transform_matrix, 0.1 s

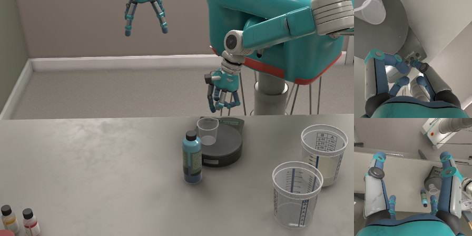R 473 -150 304, 0 0 -100, 0 100 0, 126, tips 0 -73 123, 72 0 123, 0 72 123, -72 0 123. L 425 59 65, 36 -15 -92, 57 -74 35, 6, tips 0 0 123, 19 0 91, 0 -19 91, -19 0 91. Camera 1470 846 977, -60 -54 -58, -65 76 -4
right matrix: -1.000 0.000 -0.002 0.473 0.000 1.000 0.001 -0.150 0.002 0.001 -1.000 0.304; gripper: 0.126; thumb: 0.000 -0.073 0.123; index: 0.072 0.000 0.123; middle: 0.000 0.072 0.123; ring: -0.072 0.000 0.123
left matrix: 0.739 0.572 0.356 0.425 0.650 -0.744 -0.154 0.059 0.177 0.346 -0.922 0.065; gripper: 0.006; thumb: 0.000 0.000 0.123; index: 0.019 0.000 0.091; middle: 0.000 -0.019 0.091; ring: -0.019 0.000 0.091

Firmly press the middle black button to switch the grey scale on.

right matrix: -1.000 0.000 -0.001 0.473 0.000 1.000 0.001 -0.150 0.001 0.001 -1.000 0.304
left matrix: 0.739 0.572 0.357 0.426 0.650 -0.744 -0.155 0.056 0.177 0.347 -0.921 0.052; middle: 0.000 -0.020 0.091
